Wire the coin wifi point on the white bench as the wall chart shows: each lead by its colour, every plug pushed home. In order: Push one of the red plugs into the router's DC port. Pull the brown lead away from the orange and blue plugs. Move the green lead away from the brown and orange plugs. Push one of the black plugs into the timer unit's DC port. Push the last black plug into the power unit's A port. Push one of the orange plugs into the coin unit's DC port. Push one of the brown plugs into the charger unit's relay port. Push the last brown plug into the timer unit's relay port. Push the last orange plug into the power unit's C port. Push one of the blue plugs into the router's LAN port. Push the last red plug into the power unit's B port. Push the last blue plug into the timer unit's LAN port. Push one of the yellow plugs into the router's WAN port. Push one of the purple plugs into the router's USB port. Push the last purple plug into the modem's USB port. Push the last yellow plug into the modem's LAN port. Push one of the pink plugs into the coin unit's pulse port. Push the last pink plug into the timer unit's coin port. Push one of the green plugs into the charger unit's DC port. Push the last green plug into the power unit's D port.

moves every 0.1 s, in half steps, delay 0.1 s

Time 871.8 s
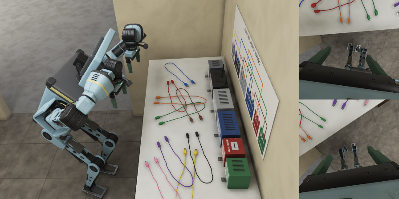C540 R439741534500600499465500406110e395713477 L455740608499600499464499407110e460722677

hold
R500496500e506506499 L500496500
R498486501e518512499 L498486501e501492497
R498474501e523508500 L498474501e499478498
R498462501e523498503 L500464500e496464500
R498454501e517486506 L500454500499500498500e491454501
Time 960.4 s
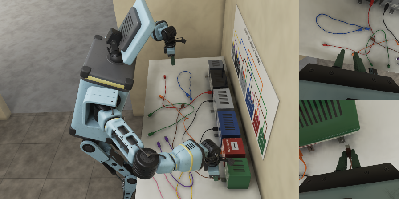C540 R556803447519598498493500400014e477730422 L515756635507600500494500400028e463719693

R512502500e509498507
hold
hold
hold
hold
R504498500502500499500
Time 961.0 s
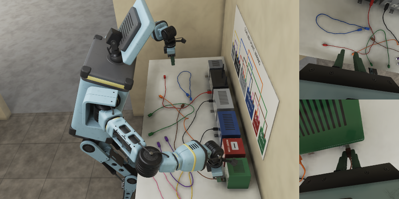C540 R559804447519598498494499400014e478730423 L515756635507600500494500400028e463718693

R509498499501500497500
R511500498
R513500499
R518500499
R521500499
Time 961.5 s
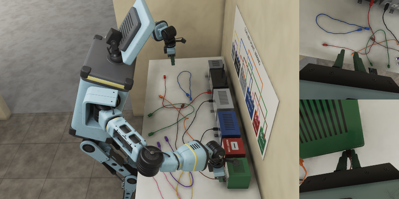C540 R562804447520598499494500400014e480731425 L515756635507600500494500400028e463718693

R521500499
R523500500
hold
hold
R507500500
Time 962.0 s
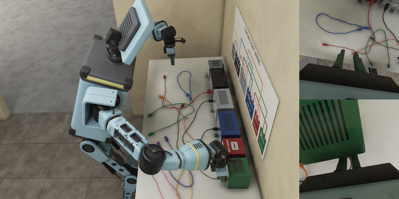C540 R563804447519598498494499400014e482731426 L515756635507600500494500400028e463718693

R497500502
hold
R495498503
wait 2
R498498501500500500500
hold
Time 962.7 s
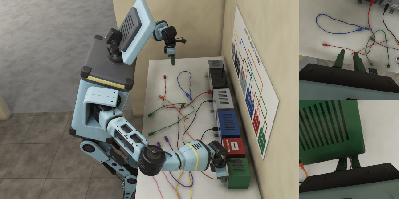C540 R564804447521598498494500400014e481731425 L515756635507600500494500400028e463718693

hold
hold
R500500500
hold
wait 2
R500500500500500500514 L503510493500492500493
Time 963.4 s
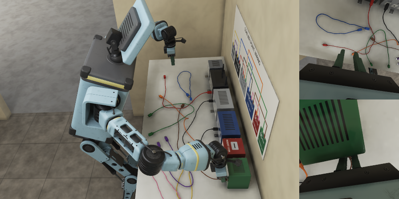C540 R564804447521598498494500400014e481731426 L515756635507600500494500400028e463718693

R497498499 L506522487499482498500
R491488501 L512540474500468496500
R484474500501498502500 L516558465501454495500
R473456502 L522574454501440495500
R461442505 L526586450500432493500
